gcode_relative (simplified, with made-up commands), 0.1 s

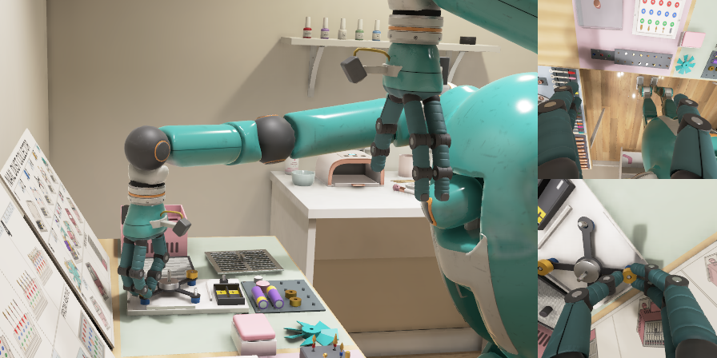R 636 -110 41, 0 -2 -100, 65 76 -1, 8, tips 0 -13 145, 12 12 146, -12 12 146. L 384 302 318, 0 0 -100, 0 -100 0, 126, tips 0 75 145, 12 -74 147, -12 -74 147. Base. Camera 746 1070 481, -25 -95 -21, -97 25 4

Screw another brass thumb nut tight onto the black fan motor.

T1 G91 G1 X-0.2 Y0.7 Z0.5 A-0.1 B-0.2 C-11.1 S0.0
